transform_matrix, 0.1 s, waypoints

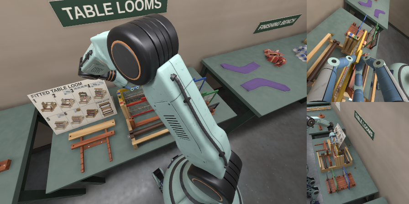R 467 -1 321, -11 -78 -62, -99 16 -1, 2, tips 0 -13 146, 5 5 145, -5 5 144. Base. Head -31 54. Camera 35 172 779, 50 -30 -81, -52 -86 0
matrix: -0.105 -0.988 -0.115 0.467 -0.610 0.155 -0.777 -0.001 0.785 -0.011 -0.619 0.321; gripper: 0.002; thumb: 0.000 -0.013 0.146; index: 0.005 0.005 0.145; middle: -0.005 0.005 0.144
base: 0.000 0.000 0.000
head: -0.545 0.945

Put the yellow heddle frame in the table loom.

matrix: -0.103 -0.986 -0.129 0.467 -0.623 0.165 -0.764 -0.001 0.775 0.002 -0.632 0.283; gripper: 0.018; thumb: 0.000 0.010 0.131; index: -0.019 -0.011 0.124; middle: 0.017 -0.010 0.125
base: 0.000 0.000 0.001
head: -0.541 0.946
